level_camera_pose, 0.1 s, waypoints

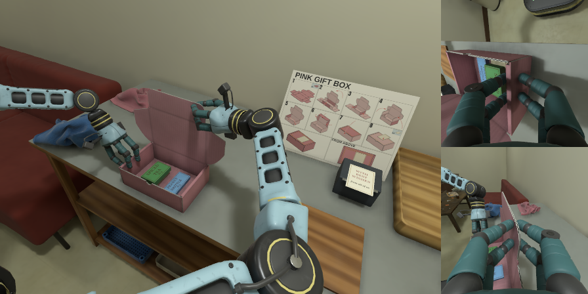R -41 356 588, -71 25 66, 67 -6 74, 1, tips 19 -8 132, 19 9 132, -19 9 132, -19 -8 132. L -263 551 588, 50 83 -26, -74 56 38, 10, tips 19 13 130, 19 -14 131, -19 -14 131, -19 13 131. Base. Camera 614, 3 63 78, 100 -5 0
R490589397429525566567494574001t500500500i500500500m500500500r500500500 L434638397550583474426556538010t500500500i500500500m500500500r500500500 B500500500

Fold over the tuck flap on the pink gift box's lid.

R489589396429523567565487574000t500508496i500487494m500486493r500513493 L435638397550583474427556539000t500484492i500525486m500525486r500472484
